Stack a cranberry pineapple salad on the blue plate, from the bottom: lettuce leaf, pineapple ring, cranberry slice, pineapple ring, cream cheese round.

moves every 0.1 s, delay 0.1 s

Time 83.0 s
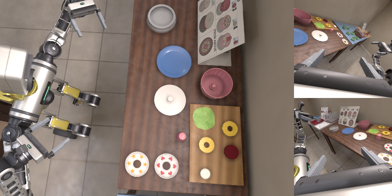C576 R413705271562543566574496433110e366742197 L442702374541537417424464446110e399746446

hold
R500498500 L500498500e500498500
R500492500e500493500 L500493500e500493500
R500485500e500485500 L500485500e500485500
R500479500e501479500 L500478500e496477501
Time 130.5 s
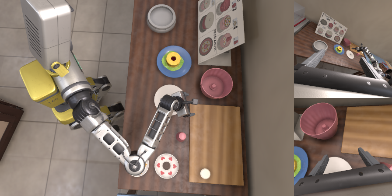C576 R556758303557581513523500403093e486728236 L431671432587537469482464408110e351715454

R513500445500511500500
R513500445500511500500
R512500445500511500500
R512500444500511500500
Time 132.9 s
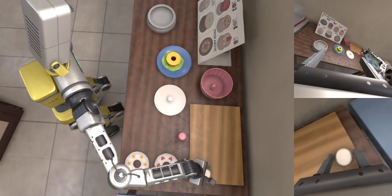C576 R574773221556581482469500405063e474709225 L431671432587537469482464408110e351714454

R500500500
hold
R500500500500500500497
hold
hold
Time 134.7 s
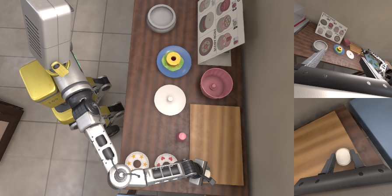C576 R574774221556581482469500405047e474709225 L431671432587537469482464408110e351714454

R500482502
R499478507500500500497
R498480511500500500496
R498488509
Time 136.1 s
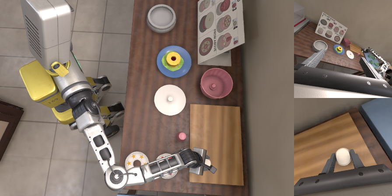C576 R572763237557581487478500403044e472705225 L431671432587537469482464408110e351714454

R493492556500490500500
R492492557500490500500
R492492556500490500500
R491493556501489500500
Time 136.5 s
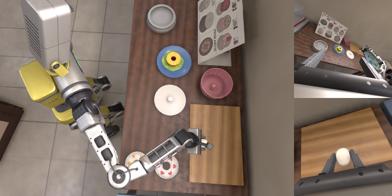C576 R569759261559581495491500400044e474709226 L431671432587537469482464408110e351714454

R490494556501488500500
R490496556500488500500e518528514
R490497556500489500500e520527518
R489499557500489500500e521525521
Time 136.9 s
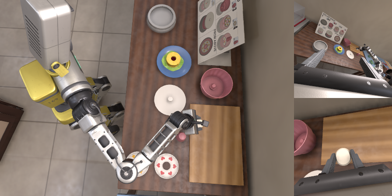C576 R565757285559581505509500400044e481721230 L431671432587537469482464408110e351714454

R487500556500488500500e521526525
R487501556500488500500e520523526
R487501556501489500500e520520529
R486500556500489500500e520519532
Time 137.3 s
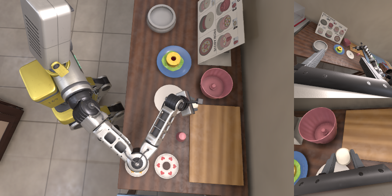C576 R559757309557581515525500403044e490731240 L431671432587537469482464408110e351715454

R485501555500489500500
R484500555500489500500
R484501554501490500500
R484501554501491500500
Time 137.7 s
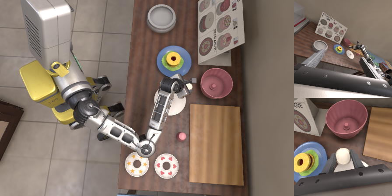C576 R553757333554581524540500409044e498739255 L431671432587537469482464408110e350714454

R483501554500492500500
R482500554500492500500
R482500553500493500500
R482502550
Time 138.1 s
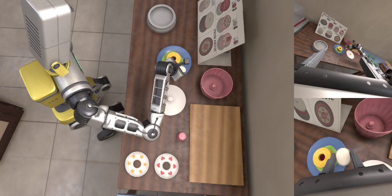C576 R546758356551581530551500414044e504742272 L431671432587537469482464408110e350714454

R483504546
R487510535
R491515524
R495517512
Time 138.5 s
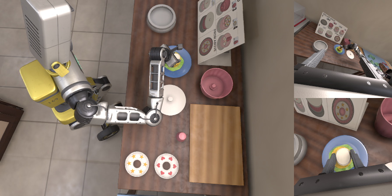C576 R539761373550581531553500415044e505744289 L431671432587537469482464408110e350714454

R498513504
R500507500
hold
hold
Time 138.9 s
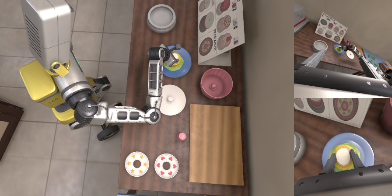C576 R539765375550581531553500415044e504746291 L431671432587537469482464408110e350714454

hold
R500499500500500500536
R500498500
hold
hold
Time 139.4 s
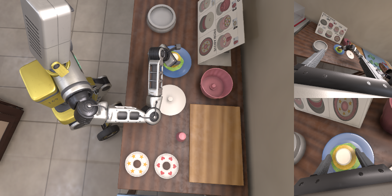C576 R539765375550581531553500415081e504746291 L431671432587537469482464408110e350714454

hold
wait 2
R500490500500500500530
R499478499
R494465495500499500500
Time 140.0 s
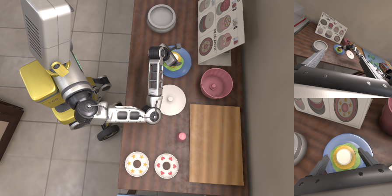C576 R539762375550581531553500415107e505746291 L432671432587537469482464408110e350714454

R487458489499498501500
R477460480499496502500e508476488
R468467474499495502500e508472476
R466476471498494502500e507469470
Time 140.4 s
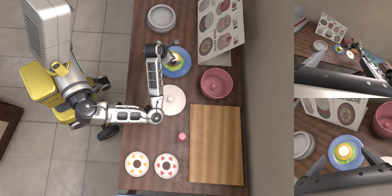C576 R531746369548582533556500417110e507738290 L431671432587537469482464408110e351715454

R467482473498494503500e504473472
R473487479498494503500e502478476
R481491485498495502500e500483484
R490496491e500491489
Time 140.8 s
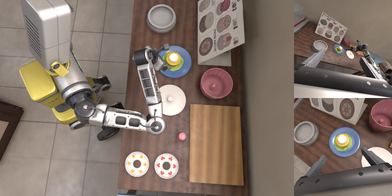C576 R519738359543584535563500422110e509726279 L431671432587537469482464408110e351714454

R497499497500499501500
hold
hold
hold
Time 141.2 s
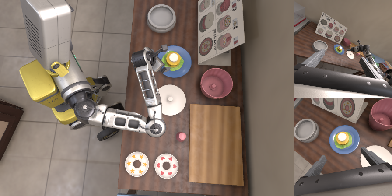C576 R517737358541584535564500423110e509724276 L431671432587537469482464408110e351715454

hold
hold
hold
hold
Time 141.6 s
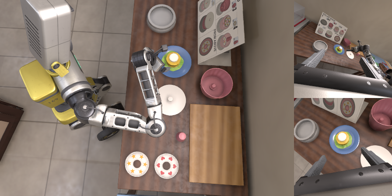C576 R517738358541584535564500423110e509724276 L431671432587537469482464408110e351715454

hold
hold
hold
hold
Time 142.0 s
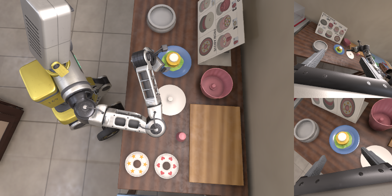C576 R517738358541584535564500423110e509724276 L431671432587537469482464408110e351715454

done
